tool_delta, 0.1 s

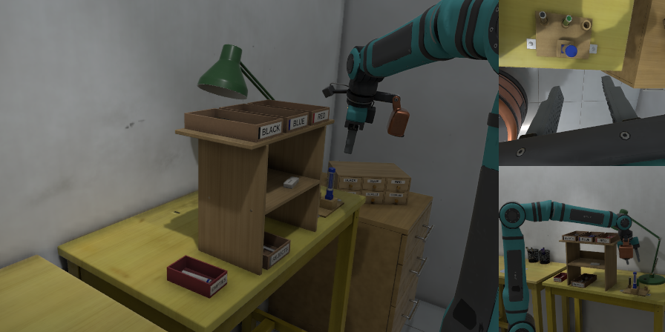R 283 248 1059, -2 96 28, 28 -26 92, 50. Camera 451, 1 29 96, 100 -4 0

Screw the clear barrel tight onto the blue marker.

R491500490493502500500
